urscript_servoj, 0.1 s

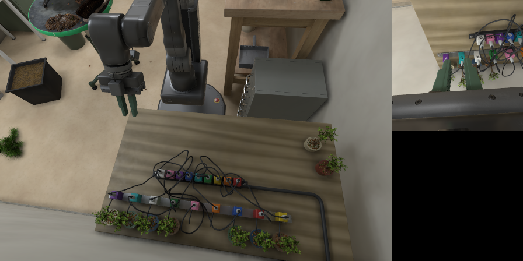R joints -3 5 75 -2 73 4, 514 -49 229, 46 -1 -89, 1 100 0, 20. Torso joints 254. Base. Camera 785 221 740, -40 -11 -91, -11 99 -7
servoj([-0.0501, 0.0815, 1.3021, -0.0295, 1.2772, 0.0663])
rq_move(209)
set_torso([0.254])
set_base([0.000, 0.000, 0.0000])

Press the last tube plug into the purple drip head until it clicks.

servoj([-0.0746, 0.0673, 1.2857, -0.0382, 1.3556, 0.0890])
rq_move(117)
set_base([0.000, 0.000, -0.0002])
